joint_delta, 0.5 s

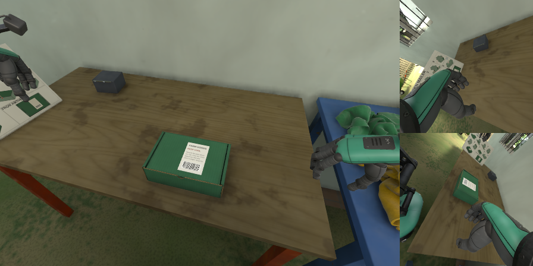R joints 122 106 -119 128 107 -63 -44, 339 -305 968, 0 0 -100, 47 88 0, 55, tips 15 12 124, 21 82 125, 4 81 125, -12 82 121, -27 85 109. L joints 70 71 -48 92 58 -81 38, 553 466 1065, -3 3 -100, -91 -41 2, 50, tips 15 -14 124, 21 -80 125, 4 -79 126, -13 -79 122, -27 -82 110. Torso joints 276. Base. Head 0 40. Camera 124 0 1332, 70 0 -71, 0 -100 0

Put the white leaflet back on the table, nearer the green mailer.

R499499498499499502500501t500500500i500500500r500500500 L593420460363379336716499t500500500r500500500l500501500 T501 B500500500 E501500
